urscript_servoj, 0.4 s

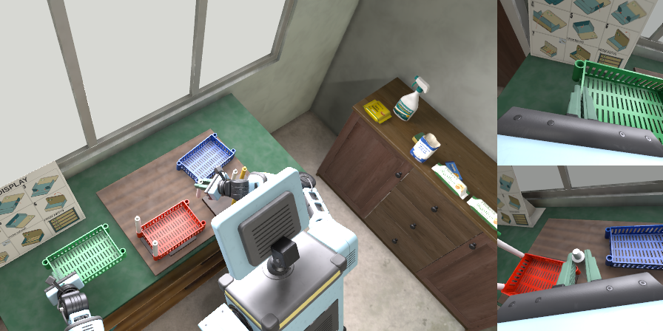R joints 89 34 -62 115 -147 73 49, 597 -76 996, 75 32 -58, 39 -92 0, 18. L joints 101 83 -83 94 68 -27 -156, 609 544 960, 83 -1 -56, -1 -100 1, 2. Torso joints 408. Base. Camera -17 516 2545, 31 -44 -84, -64 -75 16
servoj([1.5544, 0.5850, -1.0747, 2.0151, -2.5708, 1.2742, 0.8591]) # right
rq_move(214) # right
servoj([1.7629, 1.4431, -1.4563, 1.6439, 1.1826, -0.4780, -2.7203]) # left
rq_move(250) # left
set_torso([0.408])
set_base([0.000, 0.000, 0.0000])

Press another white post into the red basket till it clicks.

servoj([1.5976, 0.4242, -1.1039, 1.8873, -2.6354, 1.3181, 0.8867]) # right
rq_move(254) # right
servoj([1.7637, 1.4443, -1.4555, 1.6451, 1.1876, -0.4775, -2.7225]) # left
rq_move(255) # left
